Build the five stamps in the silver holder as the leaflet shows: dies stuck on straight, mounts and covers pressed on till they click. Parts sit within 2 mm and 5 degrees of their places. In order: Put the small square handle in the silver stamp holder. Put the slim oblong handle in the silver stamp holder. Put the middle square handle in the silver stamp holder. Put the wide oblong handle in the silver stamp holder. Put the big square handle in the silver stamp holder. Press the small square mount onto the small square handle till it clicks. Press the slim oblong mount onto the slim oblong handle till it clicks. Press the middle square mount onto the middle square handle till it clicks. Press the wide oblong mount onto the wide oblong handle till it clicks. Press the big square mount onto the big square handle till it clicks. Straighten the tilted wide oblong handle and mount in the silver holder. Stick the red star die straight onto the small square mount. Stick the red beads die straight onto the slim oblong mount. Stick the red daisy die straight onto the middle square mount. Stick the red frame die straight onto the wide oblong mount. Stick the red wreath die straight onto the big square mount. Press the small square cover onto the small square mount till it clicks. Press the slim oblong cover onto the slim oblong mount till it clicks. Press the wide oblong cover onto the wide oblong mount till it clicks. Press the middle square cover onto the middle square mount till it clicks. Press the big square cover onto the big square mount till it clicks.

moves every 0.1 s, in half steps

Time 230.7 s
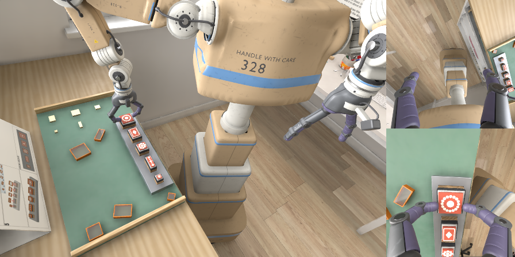C548 R459673412502600501585498553043t500470630i500530631e433552409 L591592337500600500400500490126t500575646i500426647e637515370

R503492503t500506500i500495500
R503492503
Ri500495500
R501494502t500500499i500498499
Rt500502498i500495498
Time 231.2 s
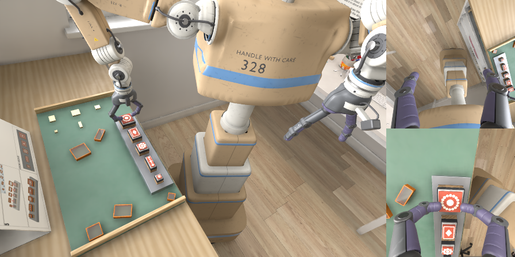C548 R459672412502600501585498553033t500476630i500525631e433551410 L591592337500600500400500490126t500575646i500426647e637515370

R501498502t500498499i500498499
Rt500501500i500495499
R503502503t500500501i500499501
R503504503i500501501
R501506502
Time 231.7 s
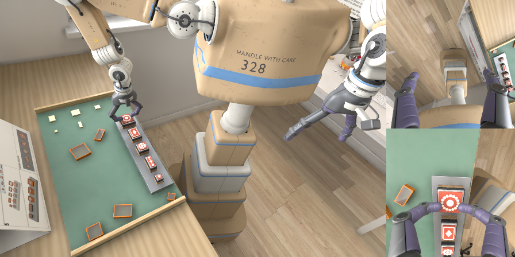C548 R459673412502600501585498553029t500476630i500521630e433552409 L591592337500600500400500490126t500575646i500426647e637515370

R501504502
hold
R503502503
Ri500502501
Rt500499502
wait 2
R503496503t500496502i500505501
R503490503
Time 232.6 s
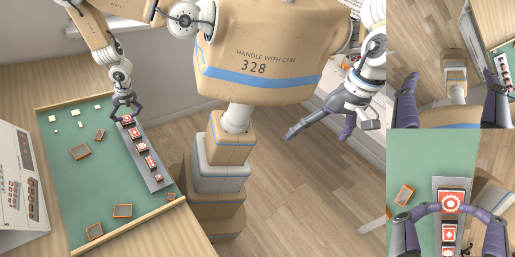C548 R459673412502600501585498553031t500476630i500524630e433552409 L591592337500600500400500490126t500575646i500426647e637515370

R505488496498500501500t500496502i500503501
R511488485497502503500t500499500i500501500
R522488459497504503500t500501499i500499500
R536486434499506503500t500498499i500502500
R544484420500504500500
